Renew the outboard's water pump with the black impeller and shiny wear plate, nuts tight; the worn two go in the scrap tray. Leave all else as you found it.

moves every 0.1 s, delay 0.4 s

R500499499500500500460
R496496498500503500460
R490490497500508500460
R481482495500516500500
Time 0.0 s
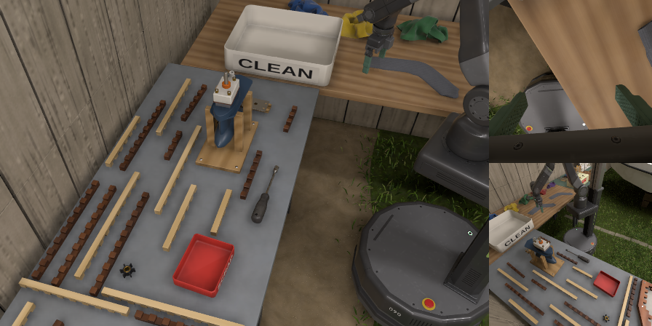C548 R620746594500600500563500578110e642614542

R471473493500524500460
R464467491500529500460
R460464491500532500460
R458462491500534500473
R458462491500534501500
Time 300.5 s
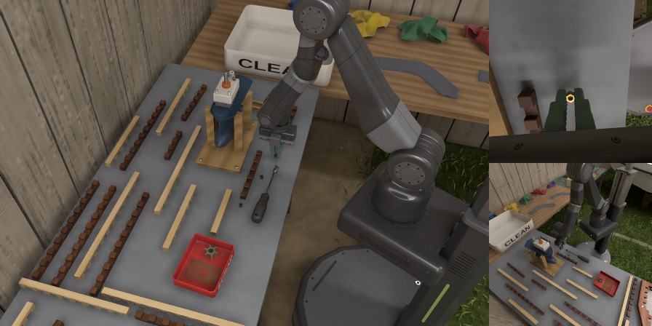C548 R530770504500600500596500473009e547625476

R497445500500490500500
R493449501500483500500
R491460502499469499500
R489470503499457499500
R487474503500452500500
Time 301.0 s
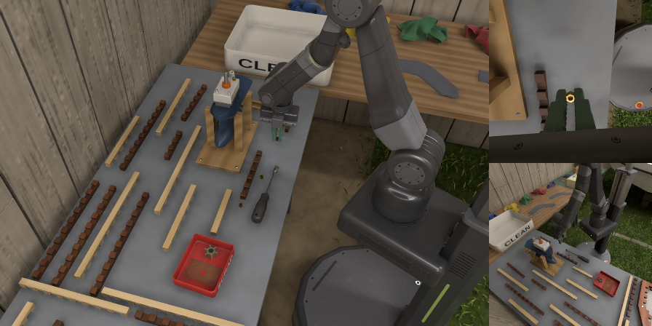C548 R529746504500600500598501482009e565611467

R487474503500452501500
R486474503500452500500
R485475503500451500500
R485476504500451500500
R484476504500452500500
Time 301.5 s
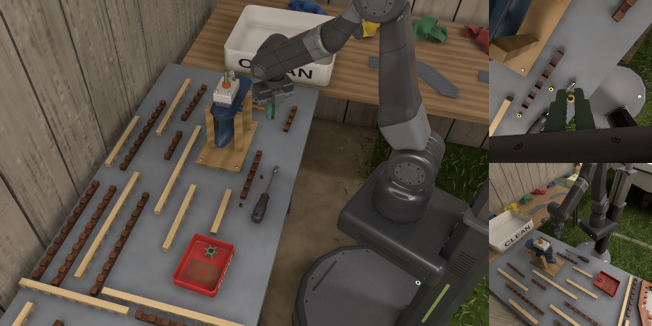C548 R523729506500600500587500549009e572606462

R483477504500452500500
R482478504500451500500
R480479504500451500500
R479480505500451501500
R478482505500451501500
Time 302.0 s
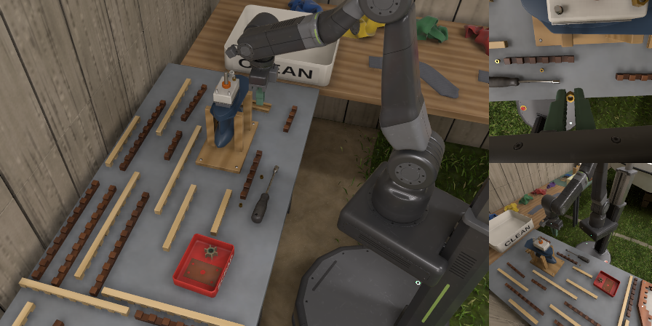C548 R513714508500600500504500600009e574605460

R477484505500452500500
R476485505500452500500
R476486506500451500500
R476486506500451501500
R476488505500452501500
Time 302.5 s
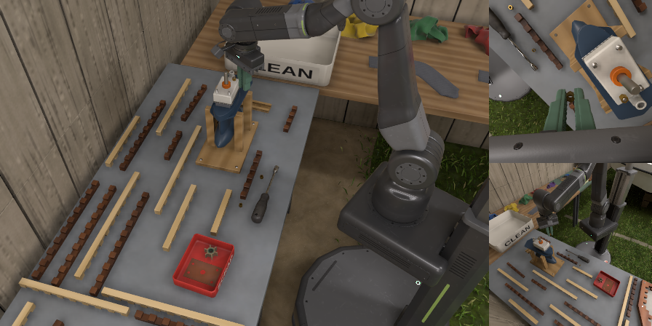C548 R501704511500600500422500562009e569607461

R480492504500456500500
R485498504500459500500
R490504503500463501500
R493508501500466501500
R496509500500470500500
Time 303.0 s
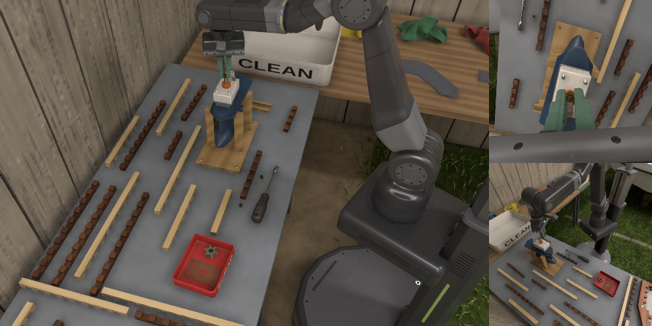C548 R488698513500600500401500484009e562611463

R499512500500476500500
R501514500500486501500
R501515500
R501513500
R501509500
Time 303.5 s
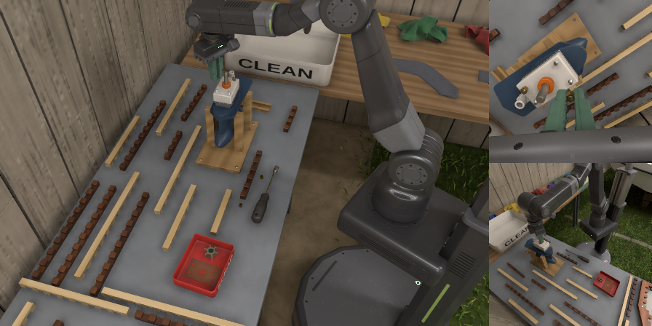C548 R483702515500600500434500425009e556615465

hold
hold
hold
R501505500
R501510500
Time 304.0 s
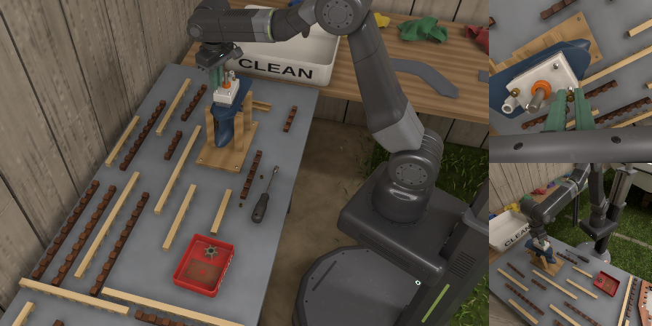C548 R483708515500600500437500422009e555616466

R501509499
R501505499
R501502500
hold
hold
R501501500500508500500
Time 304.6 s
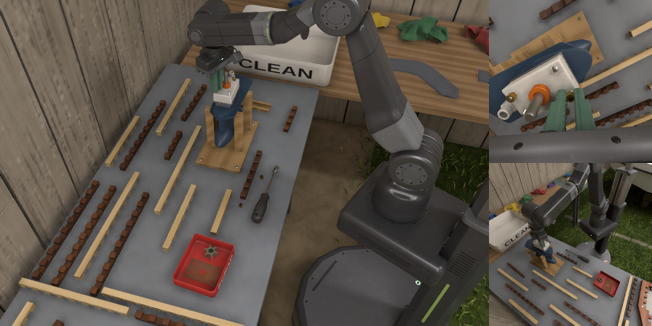C548 R483712515500600500437500422009e554616467

R501501500500519500500
R501501500500535500500
R501501500500549500500
R501501500500556500500
R501501500500558500500
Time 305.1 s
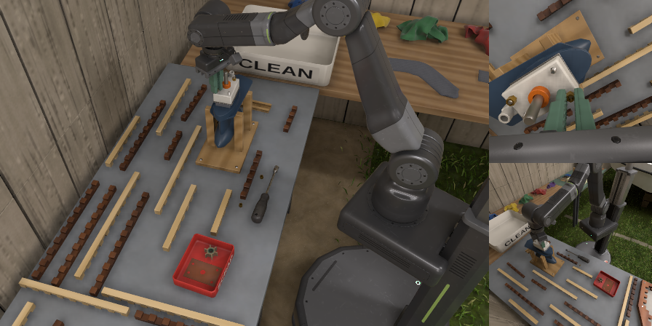C548 R483712515500600500427500432009e554617467

R501501500500558500500
R501501500500557500500
R501501500500557500500
R501501500500558500500
R501501500500558500500
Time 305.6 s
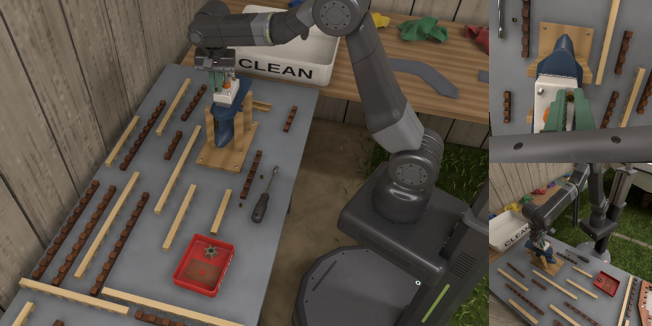C548 R483712515500600500404500527009e554617467

R501501500500558500500
R501501500500558500500
R502501500500557500500
R502501500500557500500
R501501500500558500500
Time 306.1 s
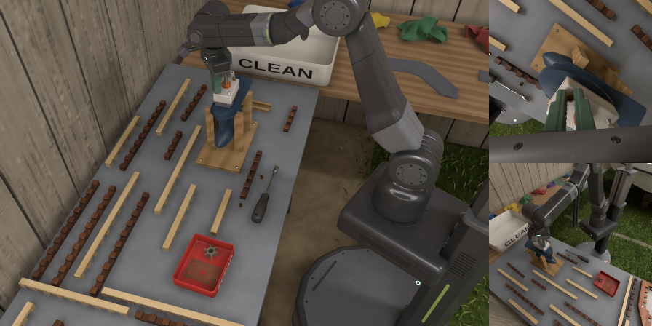C548 R483712515500600500480500598009e554617467

R501501500500558500500
R501501500500558500500
R501501500500558500500
R501501499500557500500
R501501499500557500500
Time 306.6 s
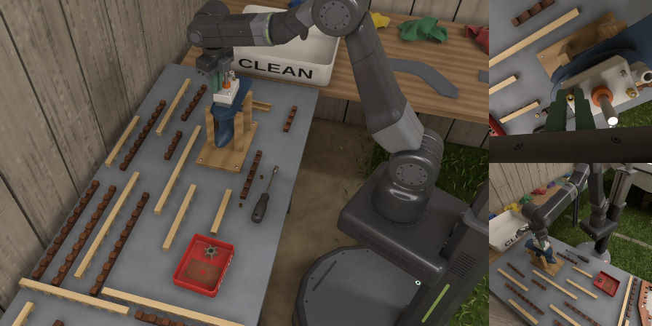C548 R483712515500600500578500563009e553617467

R501501499500558500500
R501501500500558500500
R501501500500558500500
R501501500500558500500
R501501500500557500500
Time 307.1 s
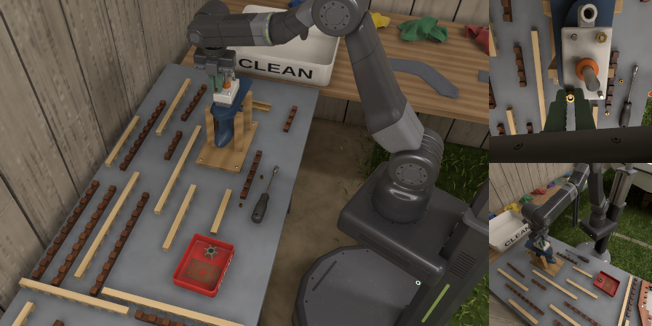C548 R483712515500600500592500460009e553617467

R501501500501557500500
R501501500501554500510
R501501500500534500507
hold
hold
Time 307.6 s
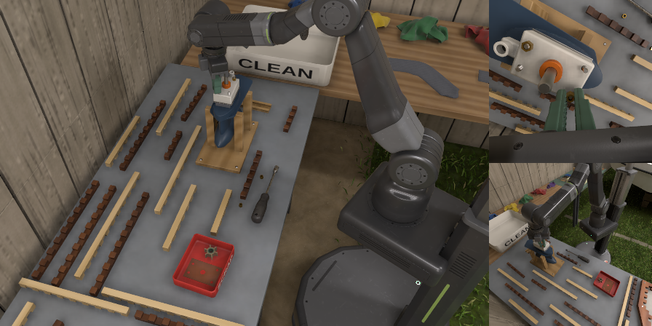C548 R483712515500600500507500400009e554617467

hold
hold
R501498499500496500500
R501498499500476500500
R501499500500455501500
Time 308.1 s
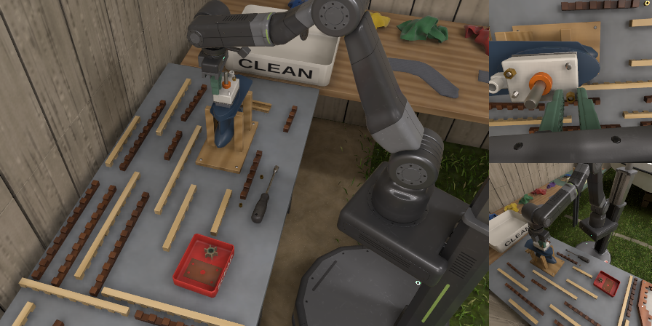C548 R483713515500600500477500403016e553617467

R501500500500445501500
R501499500500443500500
R501499499500443500500
R501499499500444500500
R501499500500444500500
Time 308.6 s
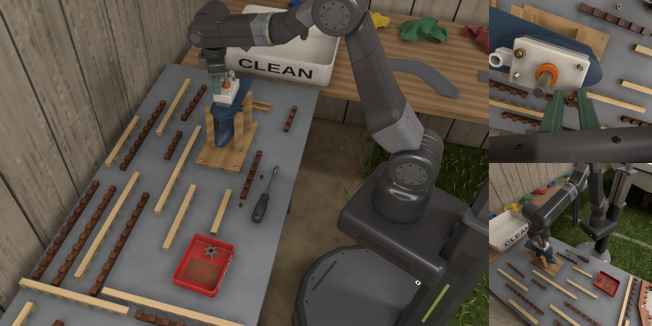C548 R483713515500600500534500406016e554617467

R501499500500443500500
R501500500500443500500
R501500500500443500500
R501499500500443500500
R501499500500443500500
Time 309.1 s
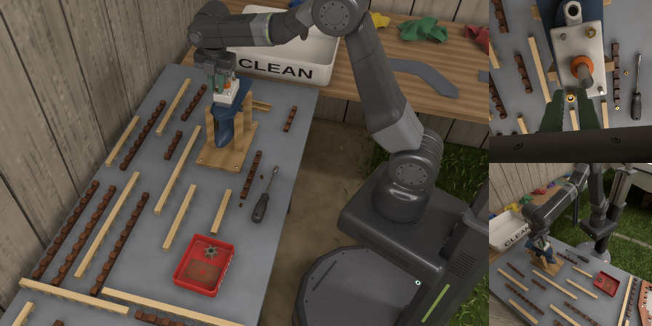C548 R483713515500600500599500487016e553617467

R501499499500443500500
R501499499500443500500
R502499500500443500500
R502499500500443500500
R501499500500444500500
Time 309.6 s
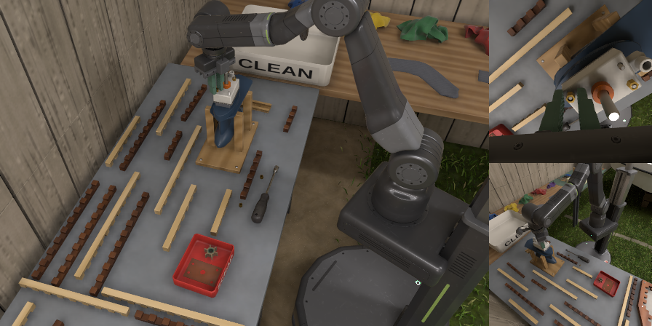C548 R483713515500600500566500575016e553617467

R501500500500444500500
R501500500500443500500
R501499500500443500500
R501499499500443500500
R501499499500443500500
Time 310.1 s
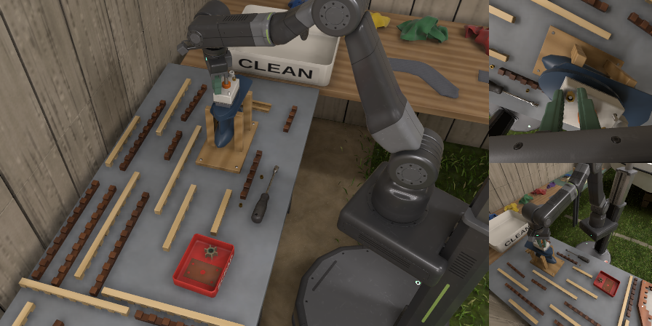C548 R483713515500600500454500589016e553617467

R501499500500443500500
R501499500500447500484
R501500500500468500500
R501499500500489500500
R501499500
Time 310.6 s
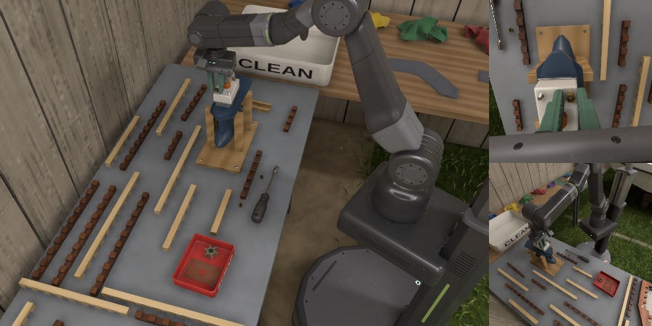C548 R483713515500600500401500511016e553617467

hold
hold
hold
hold
R501498500
hold
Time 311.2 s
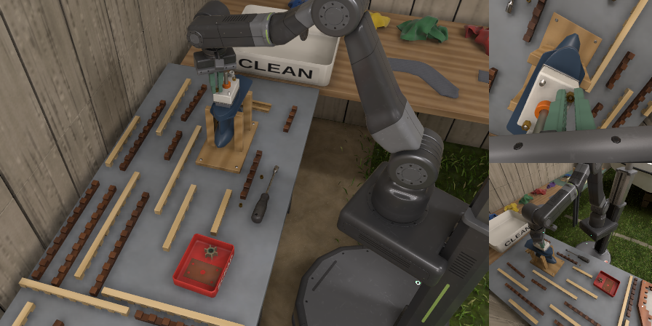C548 R483713515500600500404500471009e553617467

hold
R501498500500524500500
R501498500500548500500
R501498500500556500500
R501498500500557500500
R501498500500557500500
R501498500500557500500
R501498500500557500500
R501498500500557500500
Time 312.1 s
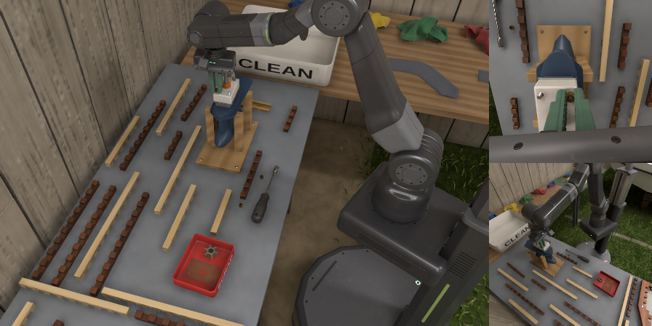C548 R483713515500600500408500539009e553617467

R501498500500557500500
R501498500500557500500
R501498500500556500500
R501498500500556500500
R501498500500557500500
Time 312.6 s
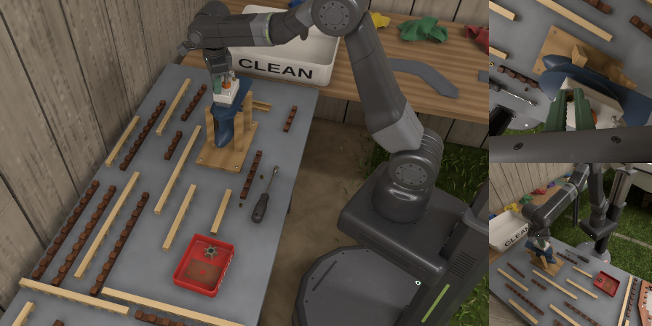C548 R483713515500600500481500598009e553617467

R501498500500557500500
R501498500500557500500
R501498500500557500500
R501498500500557500500
R501498500500557500500
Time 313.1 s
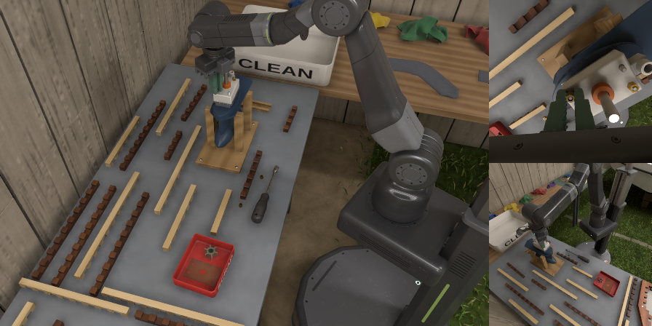C548 R483713515500600500585500553009e554617467

R501498500500557500500
R501498500500557500500
R501498500500556500500
R501498500500556500500
R501498500500557500500
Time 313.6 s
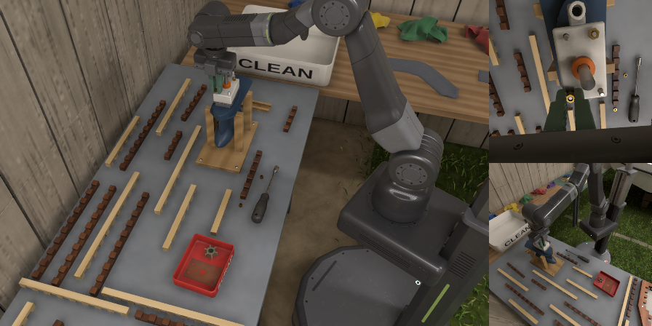C548 R483713515500600500591500459009e554617467

R501498500500553500510
R501498500500533500507
hold
R502499500500502500500
R501500500500496500500
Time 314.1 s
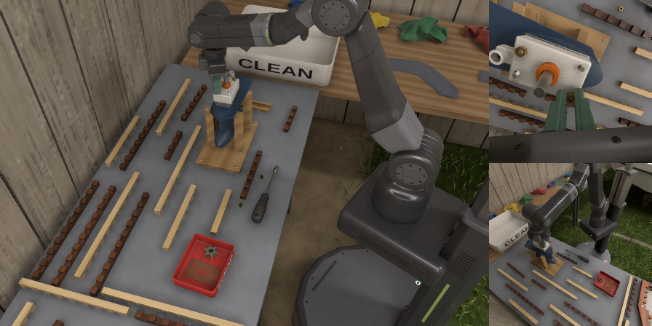C548 R483713515500600500496500400009e553617467

R501500500500475500500
R501499499500454500500
R501499499500445500500
R501499499500443500500
R501500500500443500500
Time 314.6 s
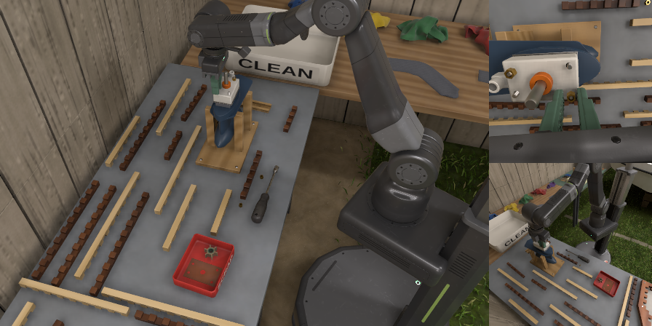C548 R483713515500600500484500401016e553617467

R501499500500443500500
R502499500500444500500
R502499500500444500500
R501499500500443500500
R501499500500443500500
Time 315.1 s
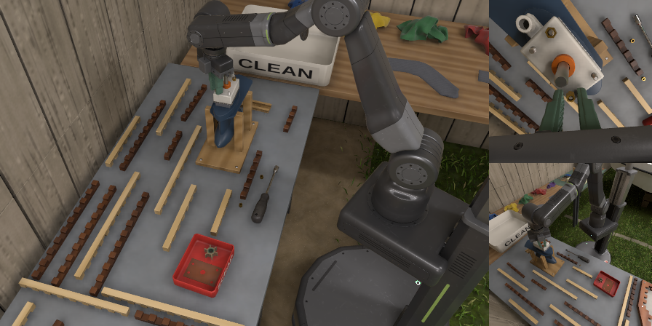C548 R483713515500600500578500438016e553617467

R501500499500443500500
R501499499500443500500
R501499500500443500500
R501499500500443500500
R501499500500443500500
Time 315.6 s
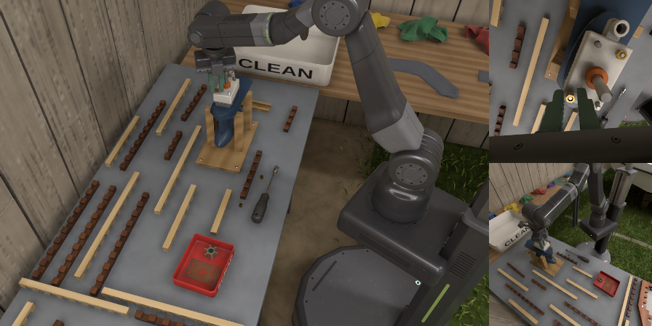C548 R483713515500600500592500540016e554617467

R501499499500443500500
R501500500500444500500
R501500500500444500500
R501499500500443500500
R501499499500443500500
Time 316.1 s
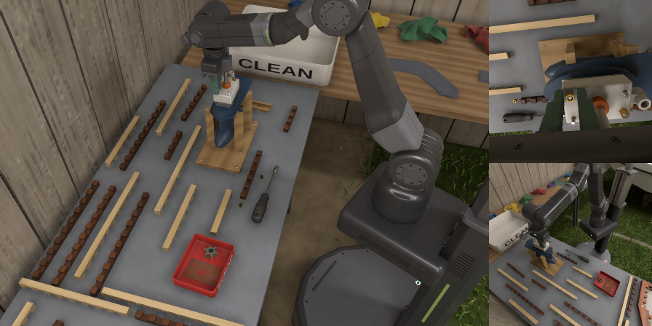C548 R483713515500600500517500599016e554617467

R501499500500443500500
R501499500500443500500
R501499500500443500500
R501499499500447501484
R501499500500467501500
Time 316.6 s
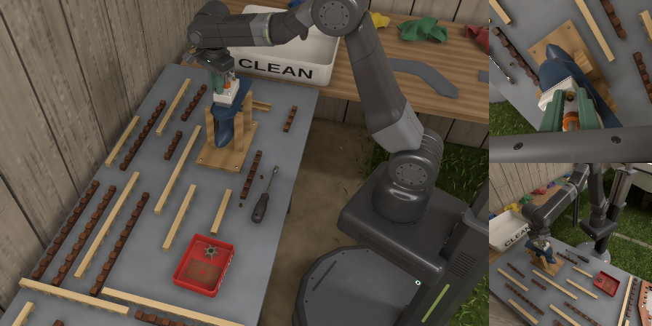C548 R483713515500600500415500552016e553617467

hold
hold
hold
hold
hold
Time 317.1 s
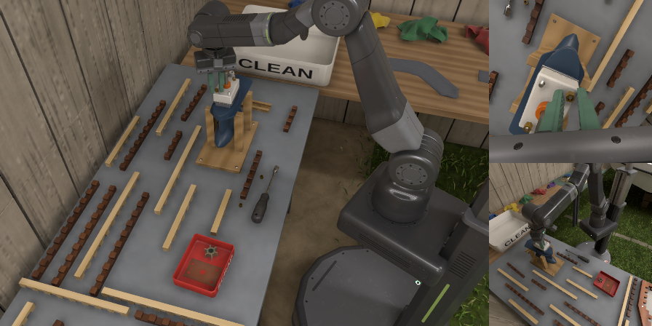C548 R483713515500600500404500472016e554617467

hold
R501499499500524500500
R501500499500548500500
R501500499500556500500
R501499499500557500500
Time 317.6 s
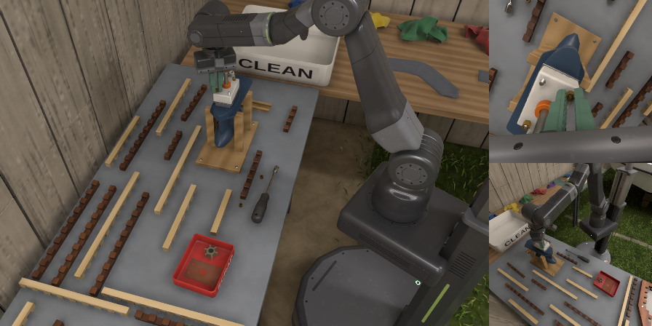C548 R483713515500600500404500471009e553617467

R501499499500557500500
R501500499500557500500
R501500500500556500500
R501500500500556500500
R500499500500557500500
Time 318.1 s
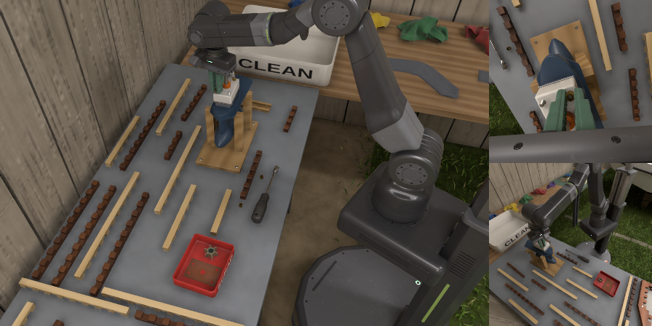C548 R483713515500600500419500558009e553617467

R500499500500557500500
R500499500500557500500
R500499500500557500500
R500500500501557500500
R500500501501557500500
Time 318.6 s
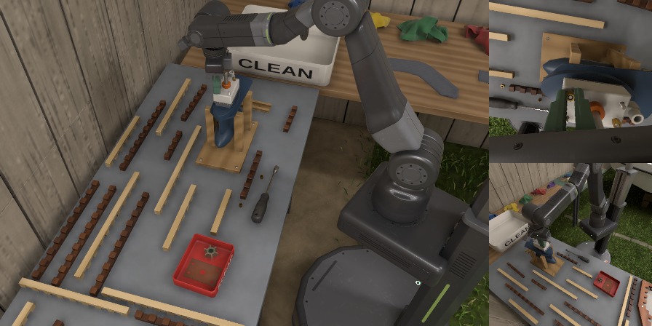C548 R483713515500600500524500597009e553617467

R501500501500557500500
R501500501500557501500
R501500501501557500500
R501499501501557500500
R501499501501556500500
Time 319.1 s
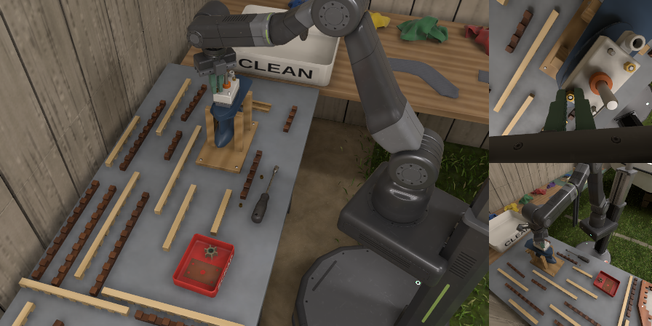C548 R483713514501600499597500523009e553617467

R501500501501556500500
R502500501500557500500
R502500501500557500500
R502499501501557500500
R502499500501553500510
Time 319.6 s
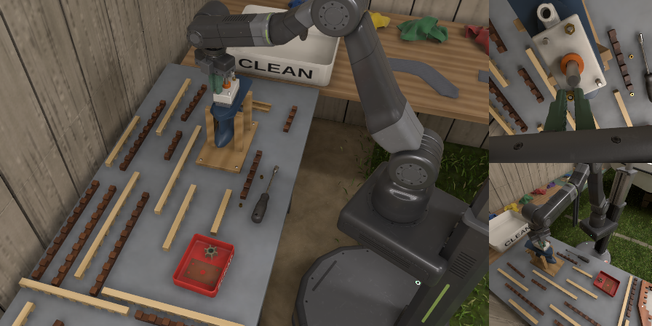C548 R483713515500600500566500425009e553617467

R502499500500533500507
R502499500500511500500
hold
hold
hold
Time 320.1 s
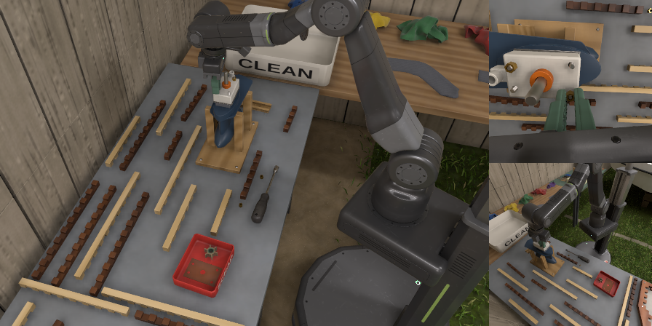C548 R483713515500600500478500402009e553617467

R501500500500496500500
R501500500500476500500
R501499500500454500500
R501499499500445500500
R501499499500444500500
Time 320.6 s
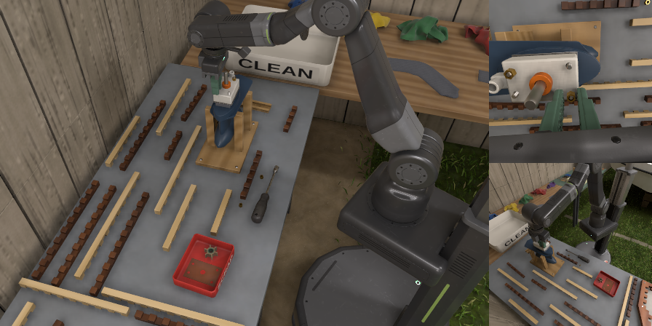C548 R483713515500600500479500402016e553617467

R501499500500443500500
R501499500500443500500
R501499500500443500500
R501499500500443500500
R501499500500443500500
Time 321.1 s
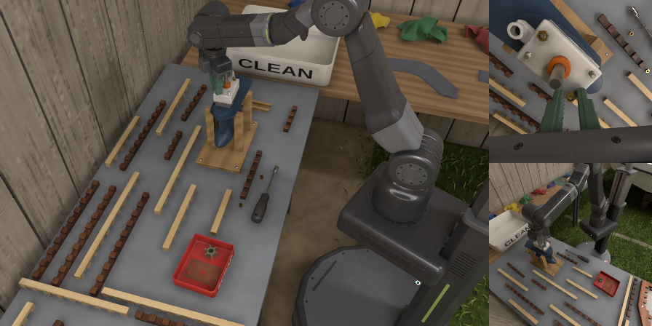C548 R483713515500600500562500422016e553617467

R501500499499443500500
R501500499499443500500
R501499500500444500500
R501499500500444500500
R501499500500443500500
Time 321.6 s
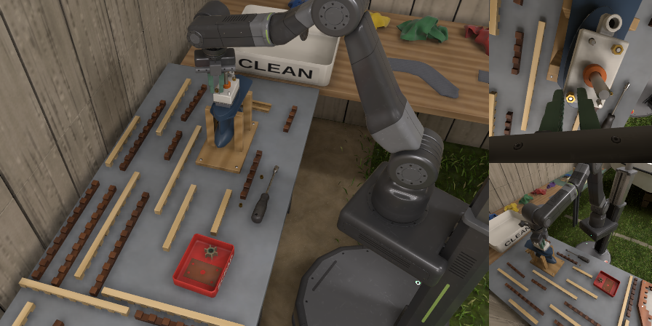C548 R483713515500600500595500530016e553617467

R501499500500443501500
R502499500500443501500
R502499500500443500500
R501499499500443500500
R501500499500443500500
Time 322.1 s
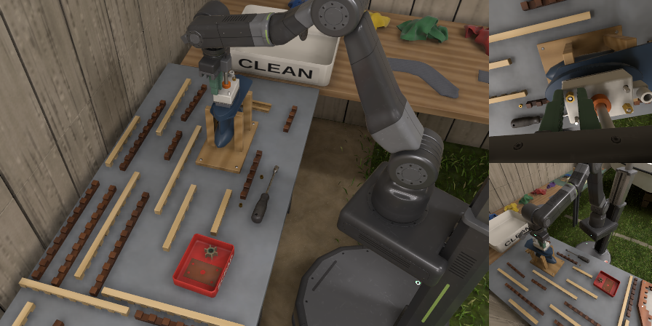C548 R483713515500600500528500596016e553617467

R501499500500443500500
R501499500500443500500
R501499500500443500500
R501500500500443500500
R501499500500448501484
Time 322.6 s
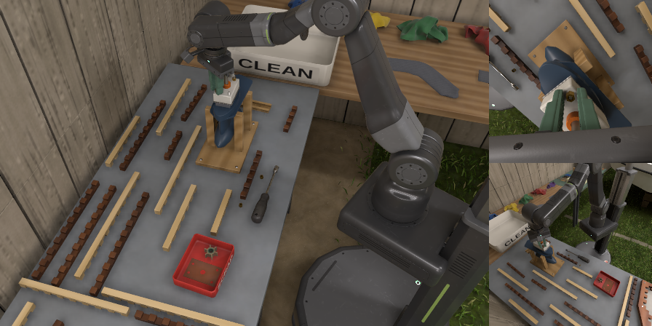C548 R483713515500600500421500561016e553617467

R501499499500468501500
R501499499500489500500
hold
hold
hold
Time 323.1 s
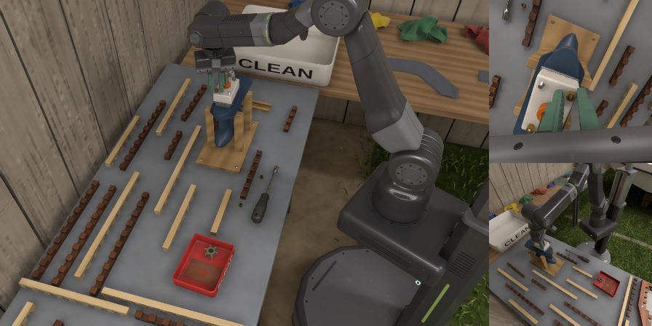C548 R483713515500600500404500473016e553617467

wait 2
R501499500500524500500
R501499500500548500500
R501499500500556500500
R501499500501557500500
R501499500501557500500
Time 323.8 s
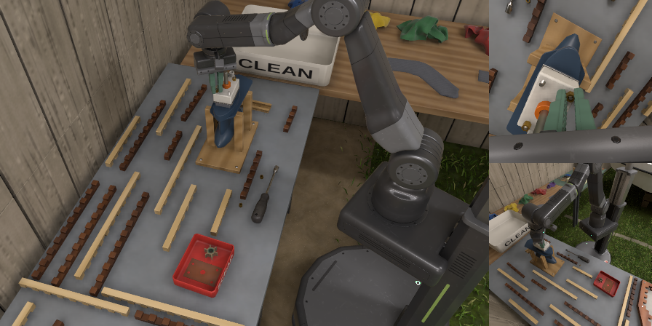C548 R483713515500600500401500486009e553617467

R501499500500557500500
R501499500500557500500
R501499500500556500500
R501499500500556500500
R501499500500557500500
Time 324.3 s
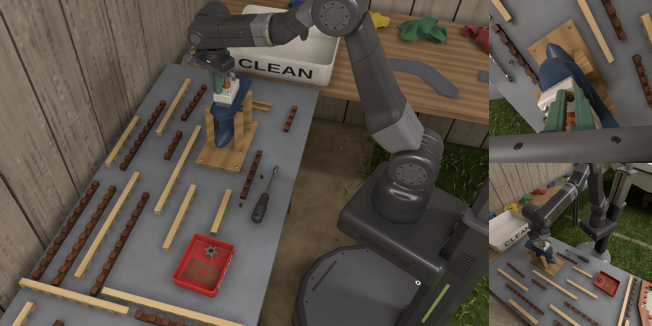C548 R483713515500600500442500581009e553617467

R501499500500557500500
R501499500500557500500
R501499500500557500500
R501499500500557500500
R501500500500557500500
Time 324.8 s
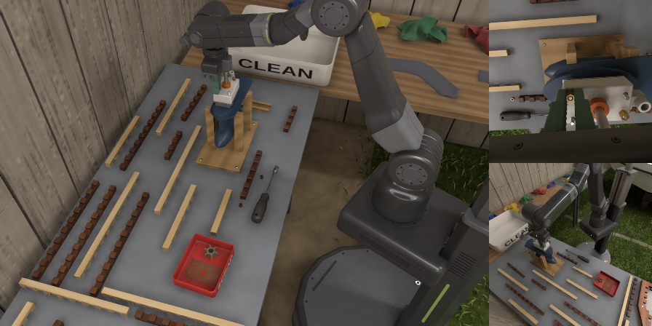C548 R483713515500600500545500590009e553617467

R501500500500557500500
R501499500501557500500
R501499500501557500500
R501499500500556500500
R501499500500556500500
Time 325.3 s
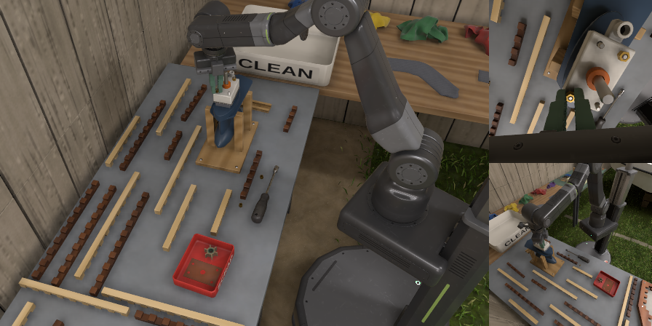C548 R483713515500600499600500501009e553617467

R501500500500557500500
R501500500500557500500
R501499500500557500500
R501499500500553500510
R501499500500533500507
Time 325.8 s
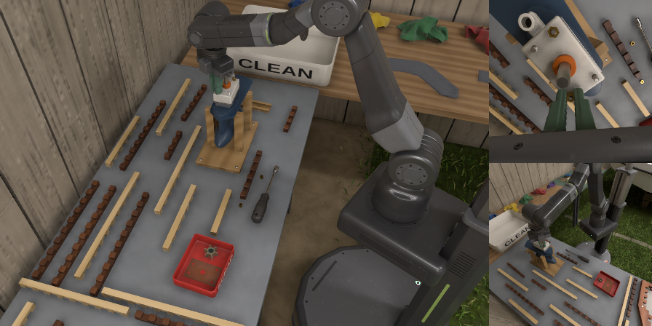C548 R483713515500600500548500412009e553617467

hold
hold
R501500500501496500500
R501500500501476500500
R501499499500454500500
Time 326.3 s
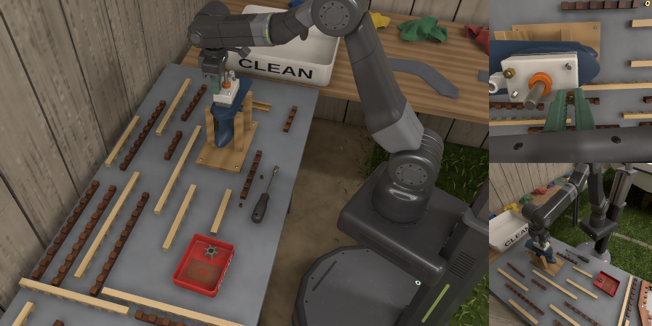C548 R483713515500600499477499403019e553617467

R502499499500445500500
R502499500500443500500
R501499500500443500500
R501499500500443500500
R501499499500443500500
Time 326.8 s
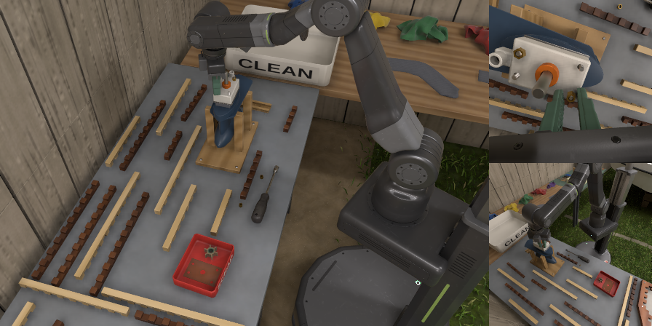C548 R483713515500600500534500406016e553617467

R501499499500444500500
R501500500500444500500
R501500500500443500500
R501499500500443500500
R501499500500443500500
